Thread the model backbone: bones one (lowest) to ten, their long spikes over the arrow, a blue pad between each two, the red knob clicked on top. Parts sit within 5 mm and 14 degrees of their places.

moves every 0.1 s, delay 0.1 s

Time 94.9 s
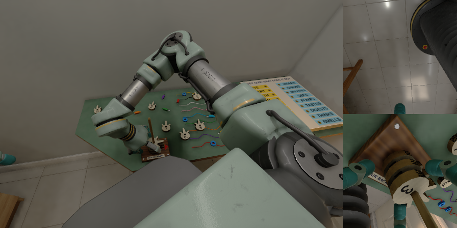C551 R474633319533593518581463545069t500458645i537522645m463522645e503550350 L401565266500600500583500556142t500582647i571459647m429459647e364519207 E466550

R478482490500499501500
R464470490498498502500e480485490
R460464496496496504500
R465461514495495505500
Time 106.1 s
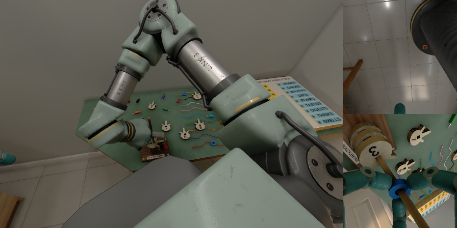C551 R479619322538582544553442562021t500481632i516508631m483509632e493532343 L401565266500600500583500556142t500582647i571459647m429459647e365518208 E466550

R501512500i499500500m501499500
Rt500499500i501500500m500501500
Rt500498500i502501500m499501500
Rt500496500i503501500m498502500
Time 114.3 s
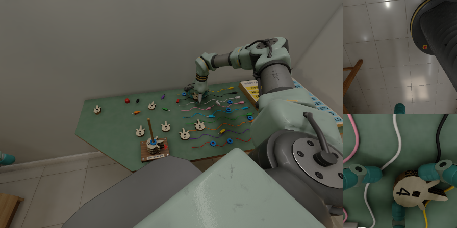C551 R536648402500600500502500600050t500468638i530515638m470515638e572554351 L401565266500600500583500556142t500582647i571459647m429459647e364518207 E466550

R497452494500512500500
R494444490500517500500
R490441485500521500500e512478494
R487441481500522499500e511479493
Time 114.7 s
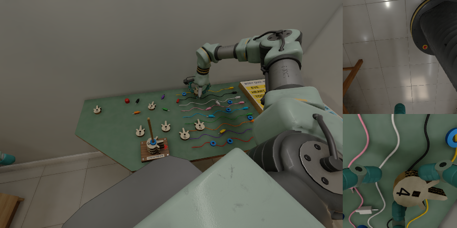C551 R535634400500600500515500599050t500468638i530515638m470515638e576547349 L401565265500600500583500556142t500582647i571459647m429459647e364518207 E466550

R484444476499522499500
R482446473499522500500
R478450468499522500500
R476454464500521500500
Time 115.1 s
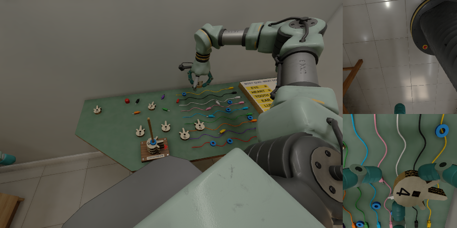C551 R528612392500600500545500589050t500468638i530515638m470515638e581538346 L401565266500600500583500556142t500582647i571459647m429459647e364519207 E466550

R473458461500521499500
R472461459500522499500
R470465457499522500500
R469468455499522500500
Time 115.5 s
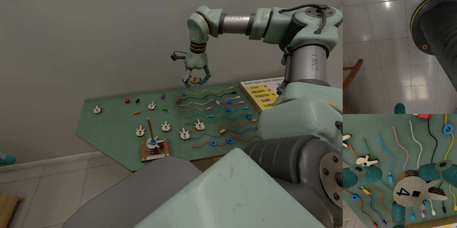C551 R519597378501600500567499574050t500468638i530515638m470515638e580532345 L401565266500600500583500556142t500582647i571459647m429459647e364519207 E466550

R468472453499522500500
R467475452499522500500
R467479451499522500500
R467481451500522500500e472485507
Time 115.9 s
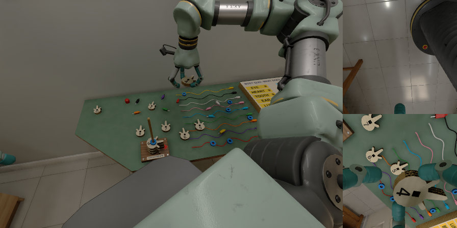C551 R507587361500600500585500553050t500468638i530515638m470515638e575527347 L401565266500600500583500556142t500582647i571459647m429459647e364519207 E466550

R466484450500522500500e468484507
R466485450500522500500
R465488449499522500500
R465489449499522500500
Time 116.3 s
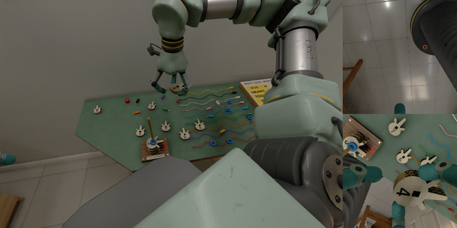C551 R495582344501600500596499528050t500468638i530515638m470515638e562522349 L401565266500600500583500556142t500582647i571459647m429459647e364518207 E466550

R465492449499522500500
R466494450499522500500
R470496454499520500500
R476497462500517500500
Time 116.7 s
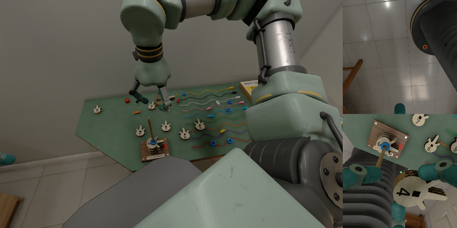C551 R482579326501600499600499501050t500468638i530515638m470515638e544519351 L401565266500600500583500556142t500582647i571459647m429459647e364518207 E466550

R486498476
hold
R500499498499501501500
hold
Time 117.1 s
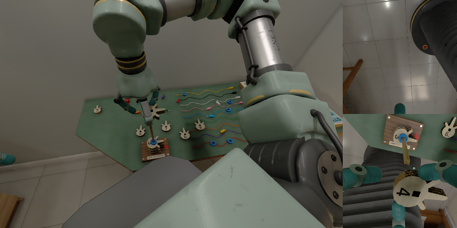C551 R477579318502600500599498490050t500468638i530515638m470515638e538518351 L401565266500600500583500556142t500582647i571459647m429459647e365518207 E466550

hold
hold
hold
hold
R501499500
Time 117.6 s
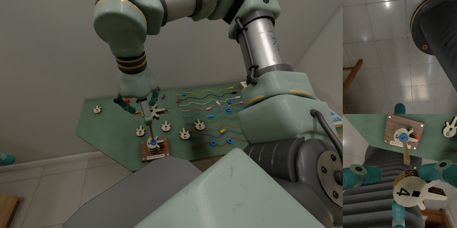C551 R477579318501600499599499489050t500468638i530515638m470515638e538518351 L401565266500600500583500556142t500582647i571459647m429459647e364518207 E466550

hold
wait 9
R494504505501500498500
R489508510501500497500
R489511509
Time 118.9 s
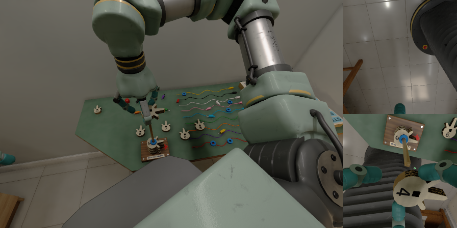C551 R475580320503600500599497489050t500468638i530515638m470515638e536518351 L401565266500600500583500556142t500582647i571459647m429459647e364518207 E466550

R494510505
R499511501
R502512499
R502511499
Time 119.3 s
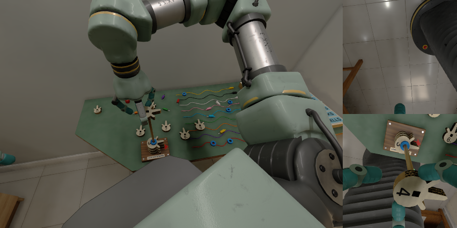C551 R473585321504600500599496489050t500468638i530515638m470515638e534521352 L401565266500600500583500556142t500582647i571459647m429459647e364518207 E466550

R502509499
R501507500
R501505499
R501505499
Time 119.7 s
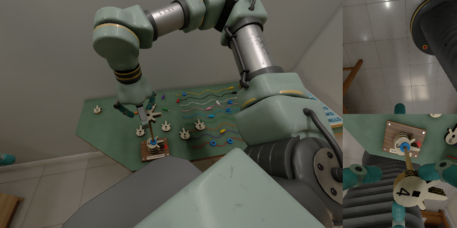C551 R473588321504600500599496489050t500468638i530515638m470515638e534523353 L401565266500600500583500556142t500582647i571459647m429459647e364518207 E466550

R501504499
R501506500
R501507500500500499500
R501511499500500497500
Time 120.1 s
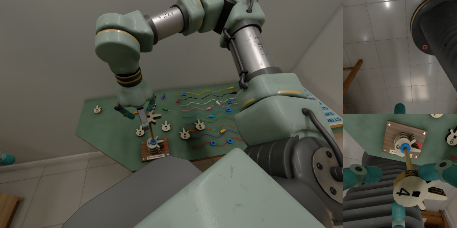C551 R473590321504600500599496489050t500468638i530515638m470515638e533524353 L401565266500600500583500556142t500582647i571459647m429459647e364518207 E466550

R501513499500500494500
R500516499499500490500
R500517499499500487500
R500518499498500485500
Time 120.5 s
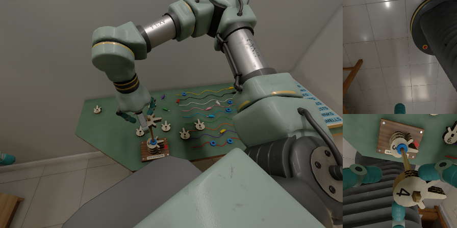C551 R473596321515599499598485489050t500468638i530515638m470515638e526526353 L401565266500600500583500556142t500582647i571459647m429459647e364518207 E466550

R501518499499500485500
R501519500498500485500
R501521500499500486500
R501531500499500490500
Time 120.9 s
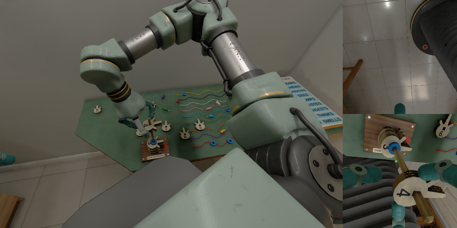C551 R474603321533594496594466490050t500468638i530515638m470515638e516529352 L401565266500600500583500556142t500582647i571459647m429459647e364518207 E466550

R501543499
R501552499
R502553500
R502541500
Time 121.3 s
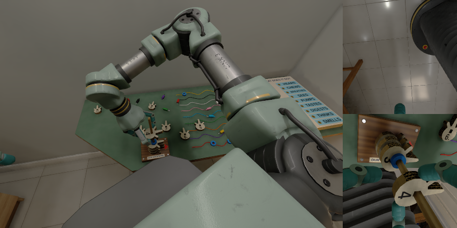C551 R474621321538592496592462490050t500468638i530515638m470515638e511541352 L401565266500600500583500556142t500582647i571459647m429459647e365518207 E466550

R501527499
R501512499t500498502i498501501m502501501
Rt500494504i503504504m498504504
Rt500492505i506505506m495505506
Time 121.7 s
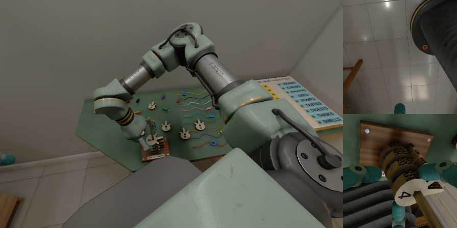C551 R474628321538593496592462490053t500466640i531516639m469516639e510546353 L401565265500600500583500556142t500582647i571459647m429459647e365518207 E466550

Ri506505505m495505505
Rt500497502
Ri501501501
hold
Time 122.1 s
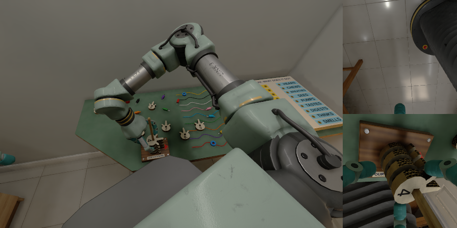C551 R474628321537593496592462490066t500460643i536521644m464521644e510546353 L401565265500600500583500556142t500582647i571459647m429459647e364518207 E466550

hold
Rt500499501
hold
Rt500499500
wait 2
R489491502
R477481506
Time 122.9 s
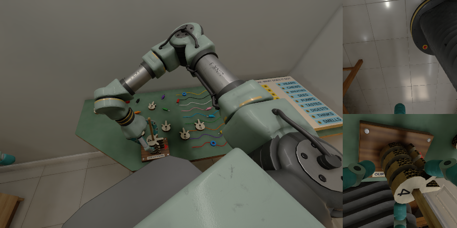C551 R473627321537593496592462490067t500458644i536521644m464521644e509545352 L401565265500600500583500556142t500582647i571459647m429459647e364518207 E466550

R470469517
R475463527
R495464538
R518471544t500503497i496498495m503498495
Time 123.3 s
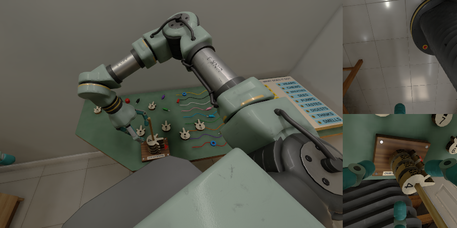C551 R464617328538593496592462490067t500458644i536521644m464521644e505539350 L401565266500600500583500556142t500582647i571459647m429459647e365518207 E466550

R538480546500500501500t500508493i490494488m510494488
R548487544500499501500t500512490i490494490m510494490
R552493540499496503500t500510492i492496494m508495494
R554496537499493504500i498499498m502499498
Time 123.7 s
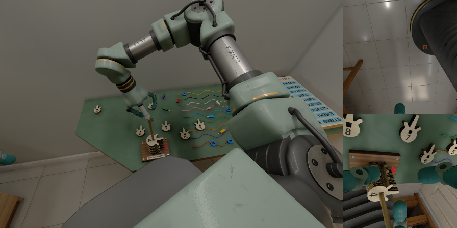C551 R479610346536593496593464492043t500470634i526515633m474515633e524530354 L401565265500600500583500556142t500582647i571459647m429459647e364518207 E466550

R556499534498491506500t500503498i498499499m502499499
R557500533498491506500t500497504i496498498m504498498
R558502532498491506500t500493504i499499500m501499500
R558504530498490506500t500502499
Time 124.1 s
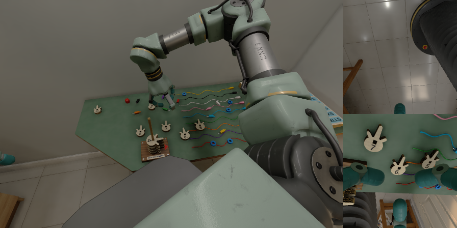C551 R499611359529596497596471503039t500469636i523513632m477513632e548530354 L401565265500600500583500556142t500582647i571459647m429459647e364518207 E466550

R559506529498490506500
R559507527498490506500t500505497e561516488
R559508526499490506500e562520484
R560510525499490506500e559525481
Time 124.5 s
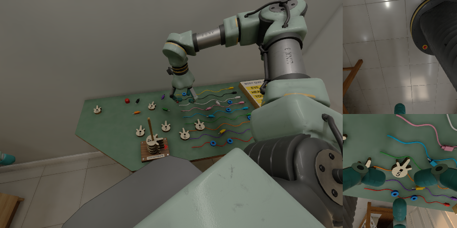C551 R520614369521598497597479516037t500473633i523513633m477513633e571535350 L401565266500600500583500556142t500582647i571459647m429459647e364519207 E466550

R560511524499490506500e554523478
R560512522499490506500e549522476
R560514520500490506500e546523474
R560516518500490506500
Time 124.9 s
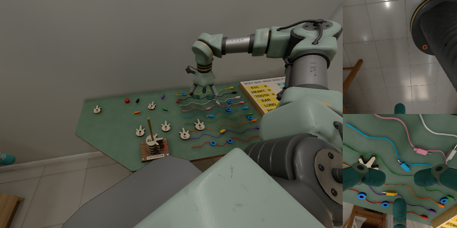C551 R541619377513599498595488528037t500473633i523513633m477513633e591543341 L401565266500600500583500556142t500582647i571459647m429459647e364519207 E466550

R561518516500490506500
R560521513500489506500
R559525508500489506500
R556528504501490506500
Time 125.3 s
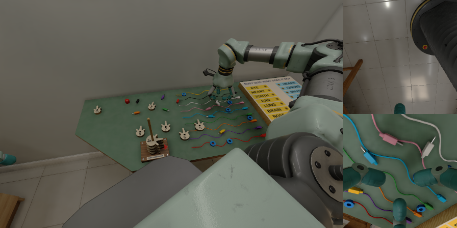C551 R563627383505600499591496541037t500473633i523513633m477513633e603551331 L401566266500600500583500556142t500582647i571459647m429459647e364519207 E466550

R547528498501491505500
R537525494501493504500
R521516494
hold
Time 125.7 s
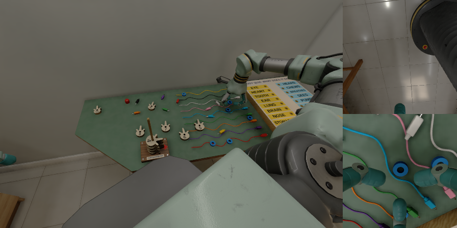C551 R577637382500600499587501549038t500473633i523513633m477513633e609554324 L401565266500600500583500556142t500582647i571459647m429459647e363519207 E466550

R501500499
hold
hold
hold
R500498498500499500500
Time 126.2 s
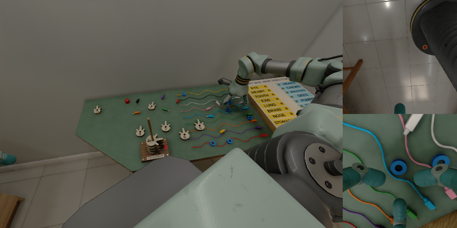C551 R577638382500600500587500549038t500473633i523513633m477513633e610554324 L401566266500600500583500556142t500582647i571459647m429459647e364519207 E466550

R500506498
R499521498
R499530498
R499529498
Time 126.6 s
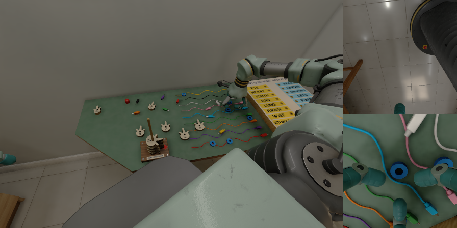C551 R577644382500600499587500550038t500473633i523513633m477513633e608555326 L401566266500600500583500556142t500582647i571459647m429459647e364519207 E466550

R499520498
R500512498
R500506498
R500501499501499500500
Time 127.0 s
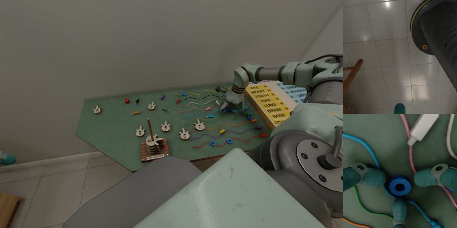C551 R577650382500600499587500550038t500473633i523513633m477513633e606555328 L401566266500600500583500556142t500582647i571459647m429459647e364519207 E466550

hold
hold
Rt500505500i495498500m505498500
hold
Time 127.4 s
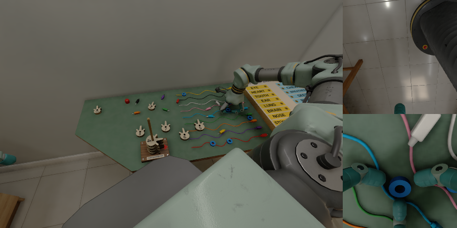C551 R577650382500600500586500550036t500474633i523513633m477513633e606555328 L401566266500600500583500556142t500582647i571459647m429459647e364519207 E466550

Ri495498500m505498500
Rt500503500i496497500m504497500
Rt500503500i496497500m504497500
Rt500503500i496497500m504497500
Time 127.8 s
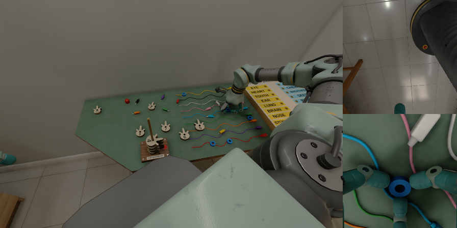C551 R577650382500600500586500550024t500479633i517510633m483510633e606555328 L401566266500600500583500556142t500582647i571459647m429459647e364519207 E466550

Rt500504500i495497500m505497500
Rt500500498i498499498m502499498
Rt500502497i495497496m505498496
hold
hold
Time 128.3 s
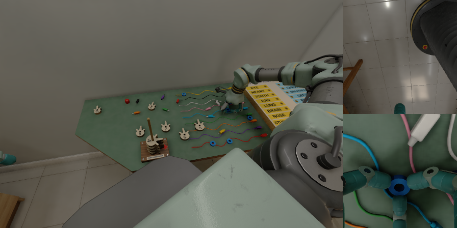C551 R577650382500600500586500550020t500480632i515508632m485509632e606555328 L401566266500600500583500556142t500582647i571459647m429459647e364519207 E466550

Rt500502499i496498498m503498498
hold
hold
hold
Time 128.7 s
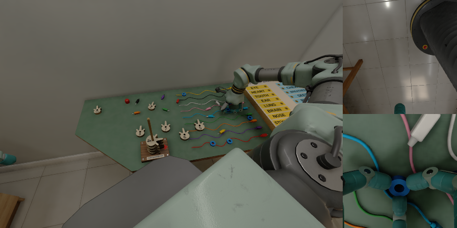C551 R577650382500600500586500550020t500480632i515508632m485508632e606555328 L401566266500600500583500556142t500582647i571459647m429459647e364519207 E466550

hold
R499498498
hold
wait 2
R496483499
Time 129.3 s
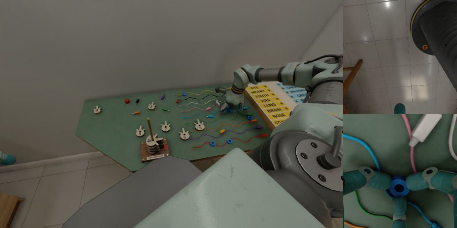C551 R577650382500600500586500551020t500480632i515508632m485508632e606555328 L401566266500600500583500556142t500582647i571459647m429459647e364519207 E466550

R491468499
R479454498
R468450496
R458450494
